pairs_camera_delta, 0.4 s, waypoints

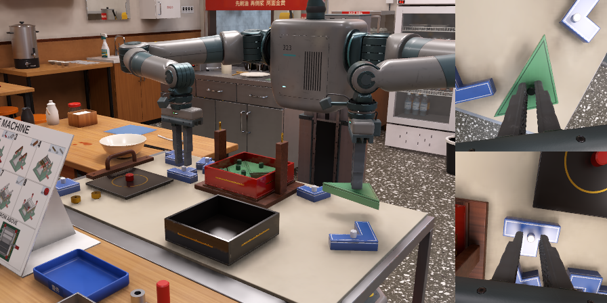R -135 27 1478, 1 96 29, -77 -18 61, 27. L 317 76 1195, 1 96 29, 16 -29 94, 13. Base. Camera 517, -1 -96 -29

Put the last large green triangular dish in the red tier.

R: position x=+0 y=+0 z=+0 rotation rx=-0.1 ry=+0.0 rz=+0.0 | L: position x=-56 y=-79 z=+20 rotation rx=-0.1 ry=-25.2 rz=-7.5 grip=-13 | base forward=+0 left=+0 turn_left=+0.0
